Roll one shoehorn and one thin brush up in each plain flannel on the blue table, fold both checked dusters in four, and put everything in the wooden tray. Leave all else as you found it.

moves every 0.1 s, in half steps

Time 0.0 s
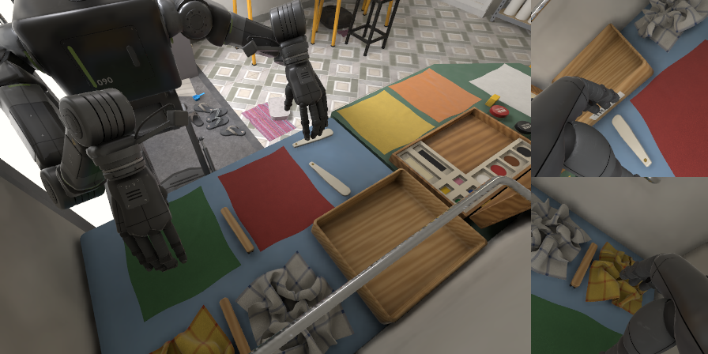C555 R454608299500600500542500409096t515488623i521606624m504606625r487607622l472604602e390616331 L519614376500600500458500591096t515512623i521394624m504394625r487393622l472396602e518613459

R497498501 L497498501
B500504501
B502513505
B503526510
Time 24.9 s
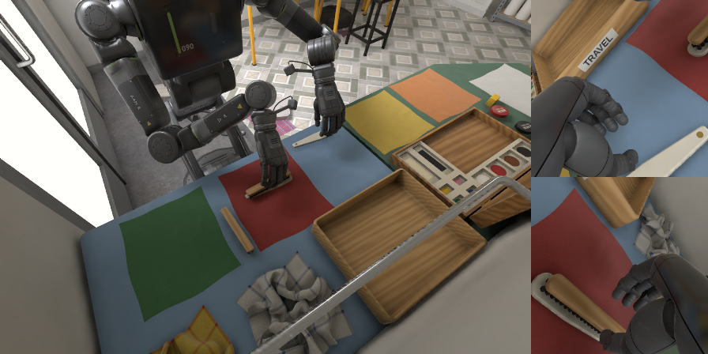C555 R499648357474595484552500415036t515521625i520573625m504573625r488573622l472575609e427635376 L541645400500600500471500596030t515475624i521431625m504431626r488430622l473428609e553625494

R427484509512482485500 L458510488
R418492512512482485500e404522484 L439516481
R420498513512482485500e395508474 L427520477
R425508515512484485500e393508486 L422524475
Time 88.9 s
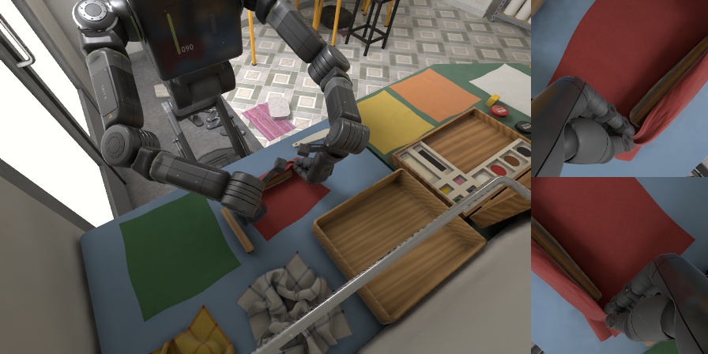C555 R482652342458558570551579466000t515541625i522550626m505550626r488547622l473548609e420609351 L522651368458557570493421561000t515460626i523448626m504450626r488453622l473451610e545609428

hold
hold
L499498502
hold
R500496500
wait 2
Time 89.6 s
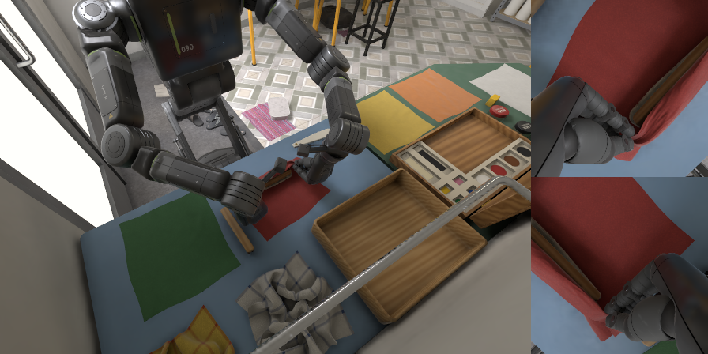C555 R483652342458558570551579465000t515541625i522550626m505550626r488547622l473548609e420609351 L522651368458557570493421561000t515460626i523448626m504450626r488453622l473451610e544609427

hold
R500502500504498501500 L501502498502500501500
R501508496e515488499 L504508495503500503500
R504510493504500501500e518484498 L505510491503500503500
R503510492504502501500e520486498 L505510491504500501500
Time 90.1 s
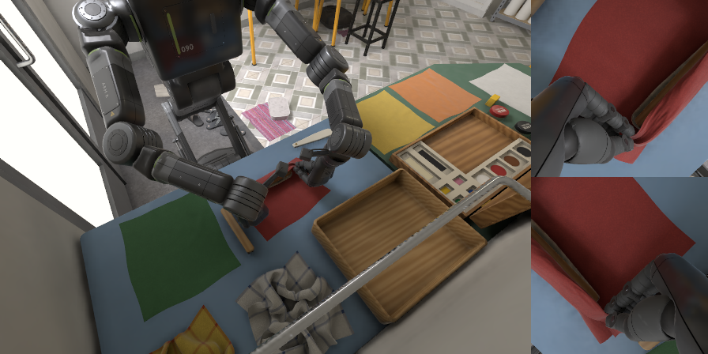C555 R483653341457556571550580468000t515541625i522550626m505550626r488547622l473548609e422607351 L522653367457556571494420559000t515460626i523448626m504450626r488453622l473451610e543608425

R504508493503500503500e522488503 L504510493504500501500
R502508494503500503500e524490504 L504508495504500501500e491488484
R501506496 L503504499e495488490
R500500500 L500498500e498492495
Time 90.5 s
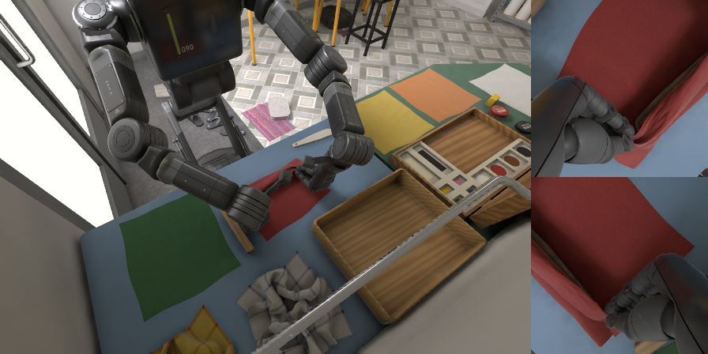C555 R484655340456553572549582470000t515541625i522550626m505550626r488547622l473548609e426605351 L523655365456553573496418557000t515460626i523448626m504450626r488453622l473451610e541606423

hold
hold
hold
R502498494498500499500t502522491i498489495m500493496r500502500l499502500 L504500495498500499500t501483494i498510496m501503498r500499500l499499500
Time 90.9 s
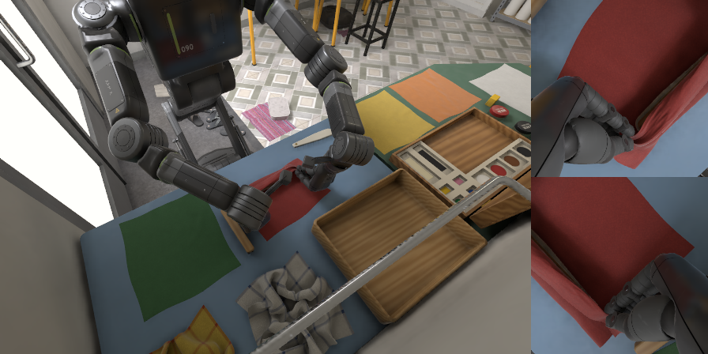C555 R484655340456553572549582469000t515541625i522550626m505550626r488547622l473548609e426605351 L523655365456553573495418557000t515460626i523448626m504450626r488453622l473451610e541606423

R504500489497500497500t501510496i499501500m499501498r499508500l499507501 L508500490496500499500t501494497i498501499m500497499r499493500l500496500
R505500487495500496500t500495499i499509500m499511500r500511500l499513501 L508500488494500498500t500506498i499492499m500490499r499486500l498487501
R504500489495500496500t500489499i499510499m500512500r500514500l500515501 L509498492495500496500t500511499i499491499m500488500r500488500l500486500
R503496491494500498500t500486500i499511499m500512500r500511500l500510500 L506496494495500496500t500512499i499489499m500489500r501492500l500490500
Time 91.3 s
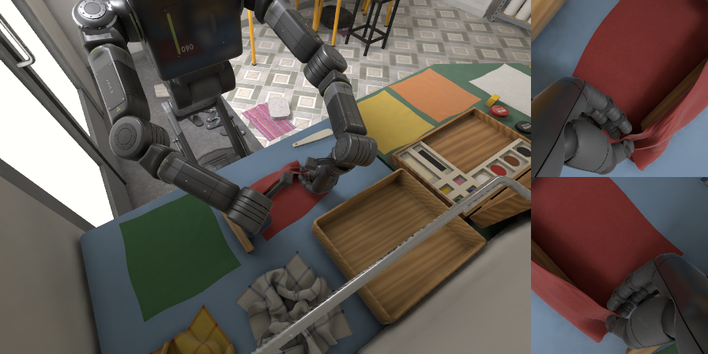C555 R485656337457556571550580467004t515539624i522558626m504558626r487557622l472560610e427604351 L525656363457556571494420560006t515463624i521443625m504441625r487442622l472441610e540605421

R503496491494500498500t500490500i499507499m500505499l501506499 L506496494495500496500t500508500i500493500m500495500r501495500l501495499
R503496492495500496500t500496500i499502500 L507496492493500496500t500502500i500497500m500499500l500496499
R503496492493500496500i500499500 L506496494493500496500
R503496492493500496500t500501500 L506496496492500497500i500501500l500498500
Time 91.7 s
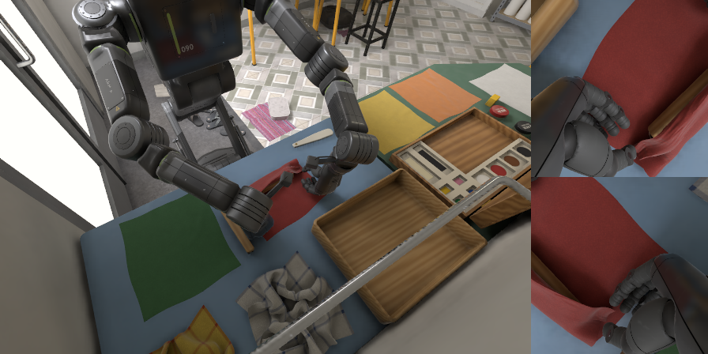C555 R486655335458560569552577464019t515529624i521564625m504563625r487564622l473566609e427603351 L527655361459560569492423563019t515470624i521436625m504436625r488437622l472435609e541604422

R500496494493500496500 L504496495494500498500
R499496496493500496500 L504496495495500496500
R499496496493500496500 L501494496493500496500
R501494498493500496500 L503494499491500495500
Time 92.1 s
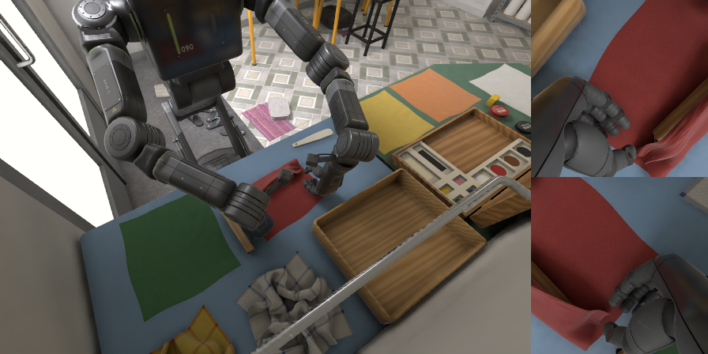C555 R487655333460565565555573460018t515530624i521563625m504563625r487564622l473566609e425603350 L528655360460565565490426567018t515470624i521437625m504437625r488437622l472434609e542604422

R500492500495500496500 L502494501493500496500
R499494502496500499500
R499498502498500499500 L499498502498500499500
hold
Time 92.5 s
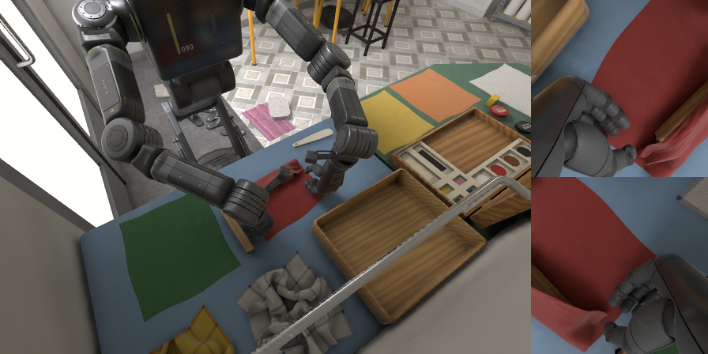C555 R487655333461567563556572458018t515530624i521563625m504563625r487564622l473566609e423604350 L528655359461567563489428569018t515470624i521437625m504437625r488437622l472434609e543605424

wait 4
L497498503
hold
hold
hold
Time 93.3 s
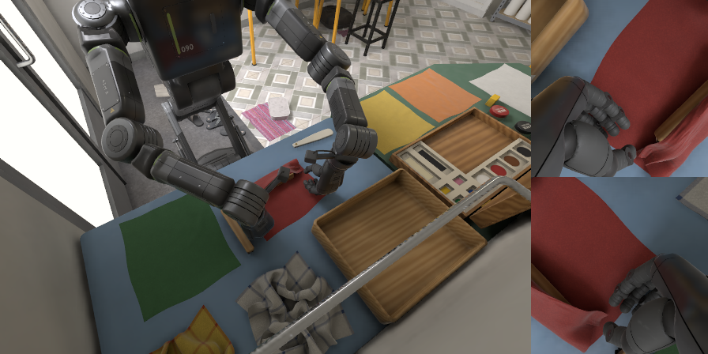C555 R487655333461567564556572458018t515530624i521563625m504563625r487564622l473566609e423604350 L528655360461567563489428569018t515470624i521437625m504437625r488437622l472434609e543605424

R498480506491502497500t500494500i500506500m500506500r500506500l500506500 L502488505497500497500
R499464508483502494500t500488500i500512500m500512500r500511500l500512500 L508478509491500495500
R499450515474504489500t500483500i500517500m500516500r500515500l500513500 L512468515486500493500
R500448523471506486500t500485500i500515500m500515500r500513500l500512500 L512464519482500490500
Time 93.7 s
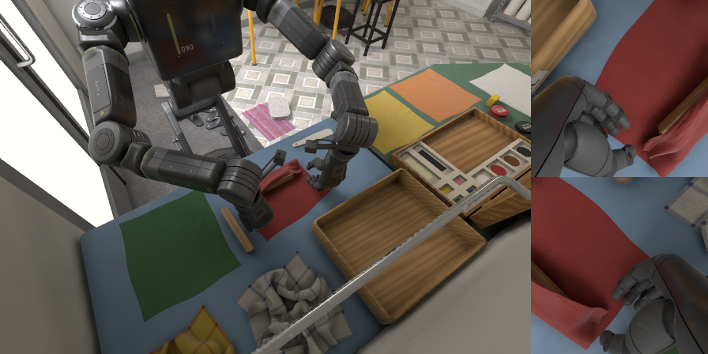C555 R487649334465575556558564450039t515520624i521574625m504574625r487574622l472576609e417604348 L530652361464572560486433573018t515470624i521437625m504437625r488437622l472434609e547605428

R500460530467506485500r500510500 L514466520480500489500
R501476534467506485500l500505500 L516470520482500490500
R503488541469504485500l500504500 L516478520482500490500
R505490548469504485500 L516482522482500490500
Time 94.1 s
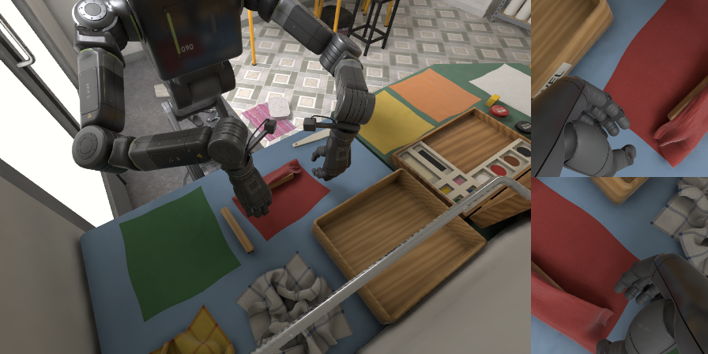C555 R488644341478591536562541433058t515511624i521583625m504583625r487584622l472585609e407606347 L534646365471583548481446582018t515470624i521437625m504437625r488437622l472434609e554606437

R506492557467506485500e474512502 L517486525482500490500
R506494563467506485500 L518486527482500490500
R506496563470504483500 L517488531482500490500
R506496563470504483500 L516490533482500490500
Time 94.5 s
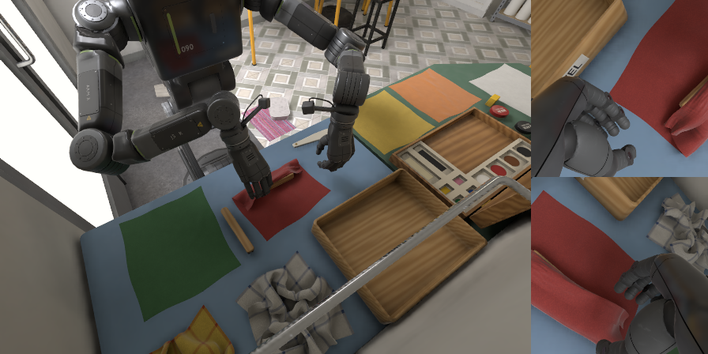C555 R490643352491599514563517424058t515511624i521583625m504583625r487584622l472586609e403610347 L538644370478590537477458588018t515470624i521437625m504437625r488437622l472434609e559607448

R504498563470506481500 L517490536483500488500e525496557
R502500562470506481500 L517492537483500488500e524494559
R501506566469506479500 L519492538483500488500
R500514568467508478500 L516494539482500490500
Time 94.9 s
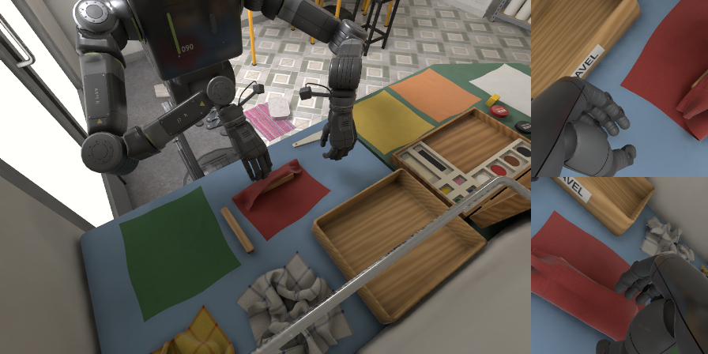C555 R491644365506599492560490420058t515511624i521583625m504583625r487584622l472586609e405615351 L542643377486596525474472592018t515470624i521437625m504437625r488437622l472434609e564606460

R499522563469508479500 L517492542482500490500
R500526557471506480500e523534527 L517494544483500488500
R500530542475504481500 L515496543485500488500
R502530524478502484500 L512496538486500491500
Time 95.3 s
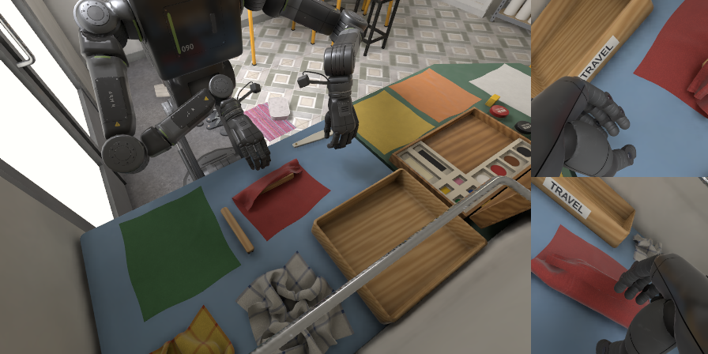C555 R492650375519594472553466422058t515511624i521583625m504583625r487584622l472586609e409623356 L546642386494599513472486595018t515470624i521437625m504437625r488437622l472434609e567605475

R504532506484500490500 L511496529490500492500
R504534495491500495500 L507498522491500495500
R503522492 L502498511
R499508496498500499500
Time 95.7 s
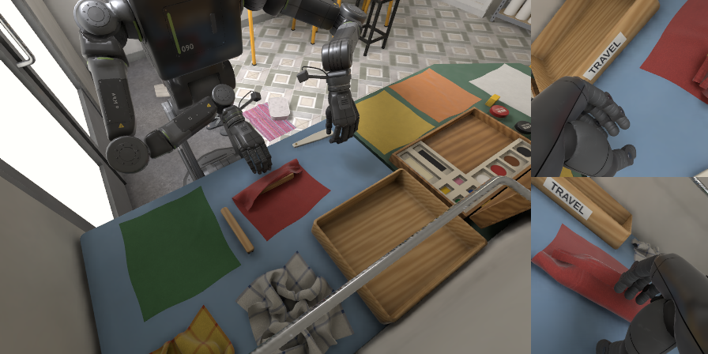C555 R493656374523591467552460425058t515511624i521583625m504583625r487584622l472586609e408626359 L548642390497600508472492596018t515470624i521437625m504437625r488437622l472434609e568603483

L497498501
R498498499
hold
hold
L498498499
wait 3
R502498494
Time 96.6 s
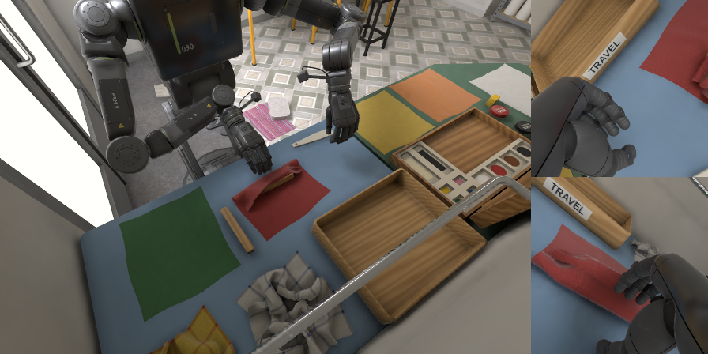C555 R493656374523591466552459425058t515511624i521583625m504583625r487584622l472586609e408626359 L548642390497600508472491595018t515470624i521437625m504437625r488437622l472434609e568603483

R506500487
R508500482
R512500479e503488492
R514500477e503488491
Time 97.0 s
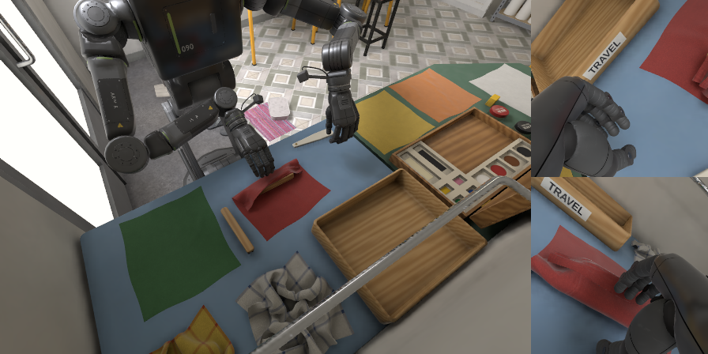C555 R495656371523591466552459425058t515511624i521583625m504583625r487584622l472586609e408625358 L548642390497600508472491596018t515470624i521437625m504437625r488437622l472434609e568603483

R514500477e503490492 L498498499
R512498477e502494494
R513496475e502492494
R514498477e504492495
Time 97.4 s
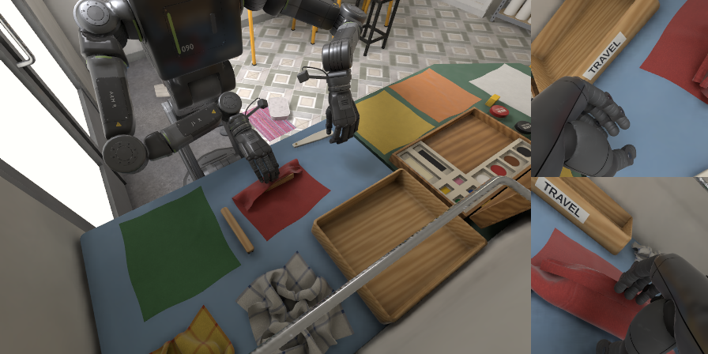C555 R499656366523591466552459425058t515511624i521583625m504583625r487584622l472586609e409623356 L548642389497600508472491595018t515470624i521437625m504437625r488437622l472434609e568603483

R514500477502500501500e504492495
R513502479508500503500e504492493
R512504479514500507500
R507504486516500510500
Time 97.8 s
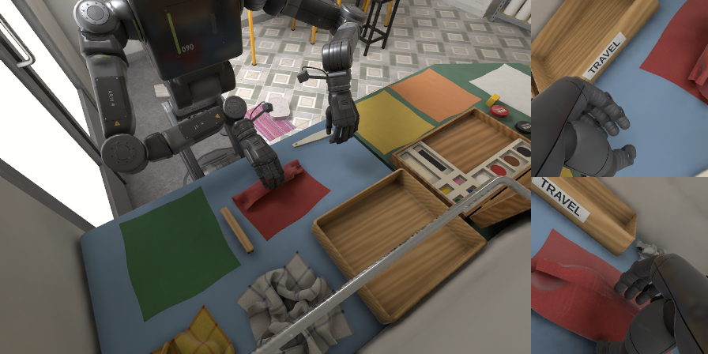C555 R502657361520594471553465423058t515511624i521583625m504583625r487584622l472586609e410621355 L548642389497600508472491596018t515470624i521437625m504437625r488437622l472434609e568603483

R503504492513500511500
R501504498512500508500
R499502497509500505500
hold
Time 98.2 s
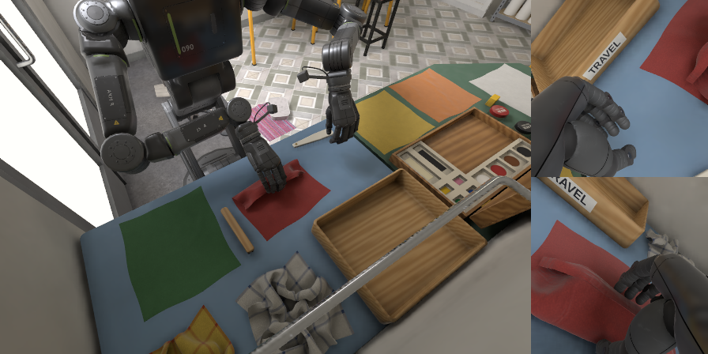C555 R503658360514597479555475420058t515511624i521583625m504583625r487584622l472586609e411620355 L548642389497600508472491596018t515470624i521437625m504437625r488437622l472434609e568603483

R496498501502500501500
R497498501
hold
hold
R497498501498500499500t500506500i500495500m500495500r500495500l500496500
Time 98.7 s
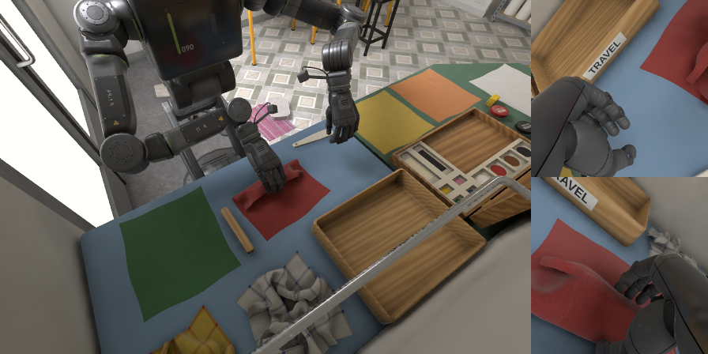C555 R503658360514597480555476420058t515511624i521583625m504583625r487584622l472586609e411620355 L548642389497600508472491596018t515470624i521437625m504437625r488437622l472434609e568603483

hold
R497498501499500497500i500495500m500495500r500495500l500496500
R497498501497500497500t500504500i500495500m500495500r500495500l500496500
Rt500504500i500495500m500495500r500495500l500496500
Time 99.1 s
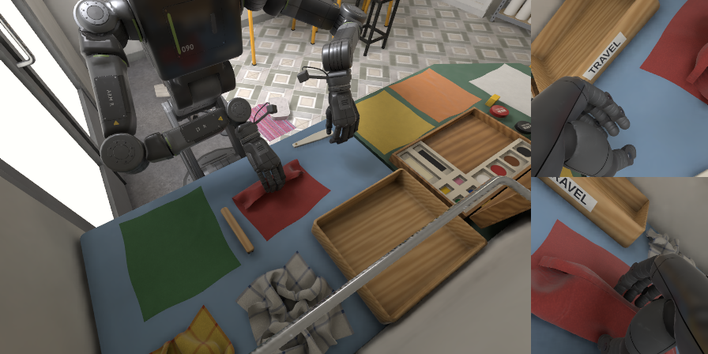C555 R503658360515597479555474420046t515516624i521577625m504578625r487578622l472581609e410620355 L548642389497600508472491595018t515470624i521437625m504437625r488437622l472434609e568603483

R497498501498500499500i500495500m500495500r500495500l500496500
R498498499498500499500t500504500i500495500m500495500r500495500l500496500
R498498499496500499500t500504500i500495500m500495500r500495500l500496500
Ri500495500m500495500r500495500l500496500
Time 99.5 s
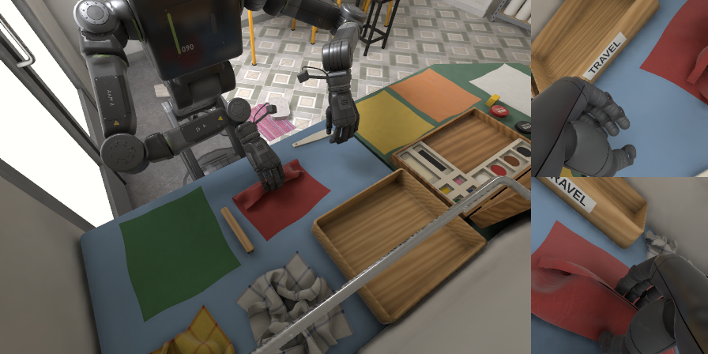C555 R503658360515596477554472421036t515520624i521571625m504571625r487572622l472576609e410620355 L548642389497600508472491596018t515470624i521437625m504437625r488437622l472434609e568603483

R497500501499500497500t500504500i500495500m500495500r500495500l500496500
R497500501499500497500t500504500i500495500m500495500r500495500l500496500
R497498501497500497500t500505500i500495500m500495500r500495500l500495500
R497498501t500505500i500495500m500495500r500495500l500495500
